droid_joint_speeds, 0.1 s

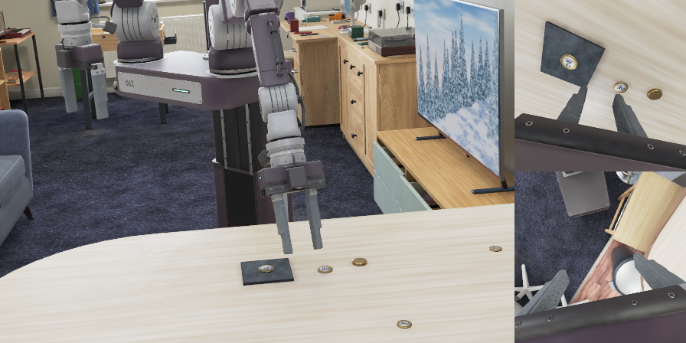R joints -36 34 87 0 59 36, 403 60 243, 0 0 -100, 0 100 0, 110. L joints 56 64 80 -7 12 11, 364 647 54, 20 34 -92, -87 50 0, 44. Torso joints 859. Camera 1274 1464 584, -67 -68 -30, -70 72 -6

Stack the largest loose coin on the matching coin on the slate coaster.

[0.00, 0.01, -0.01, 0.00, 0.01, 0.00, 0.00, 0.19, 0.52, -1.39, 0.25, 1.45, -0.45, 0.57, 0.000]
